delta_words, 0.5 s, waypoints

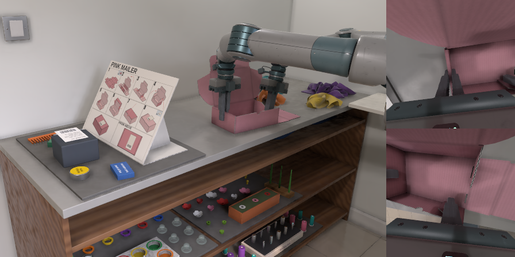R 329 513 1509, -18 97 -19, 81 25 54, 0. L 135 491 1449, 0 100 0, 84 0 55, 8. Base. Camera 1381, 1 35 94, 100 -2 0

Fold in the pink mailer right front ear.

R left 5 up 51 away 7 tipnear 1 tipleft 4 open 1 L away 1 ccw 1 close 8 B500500500
